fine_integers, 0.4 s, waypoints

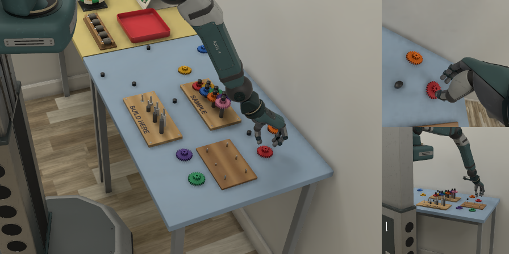R 701 -72 52, 0 0 -100, 99 -13 0, 30, tips 15 24 125, 24 69 125, 6 69 125. Base. Camera 280 -1133 1096, 12 73 -67, 99 -12 6
70144,-7176,5226,23593,20684,-1,3024,1501,2395,12450,2415,6915,12515,624,6923,12530,0,0,0

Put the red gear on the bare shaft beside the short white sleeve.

70073,-7304,2326,23681,20624,26,3016,1486,2408,12450,2413,6920,12513,623,6918,12534,3,0,-1
